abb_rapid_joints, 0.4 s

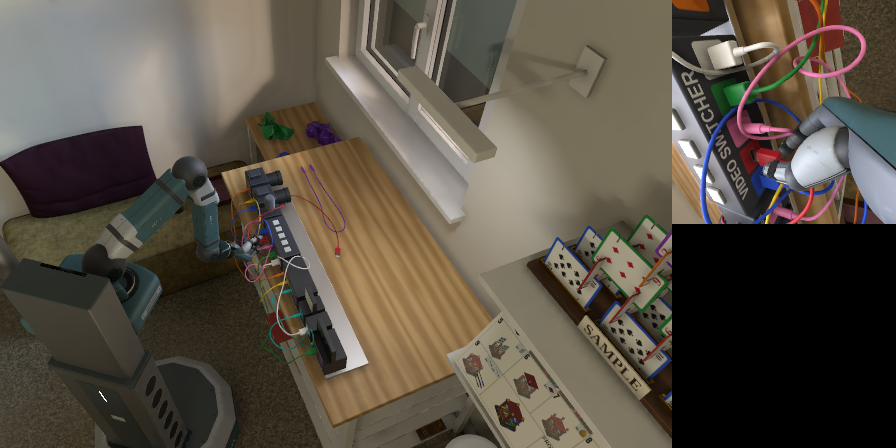R joints 30 59 126 -59 168, 507 -269 835, 92 -39 0, -7 -15 -99, 0, tips 18 37 124, 16 57 125, 7 45 63. Torso joints 679. Base. Camera -648 -793 2351, 65 13 -75, 25 -97 4
MoveAbsJ [30.2,59.4,126.4,-59.3,167.8], vmax, fine, tool0;
g_MoveTo 0.0;
Set_thumb [18.4,37.3,124.4];
Set_index [15.9,57.2,125.0];
Set_middle [6.7,45.3,63.0];
Set_torso [679.3];
Set_base [0.0,0.0,0.0];

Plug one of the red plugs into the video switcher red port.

MoveAbsJ [30.3,59.5,125.6,-58.6,167.8], vmax, fine, tool0;
Set_thumb [18.2,55.1,117.5];
Set_index [19.1,39.3,117.6];
Set_middle [6.6,45.4,63.0];
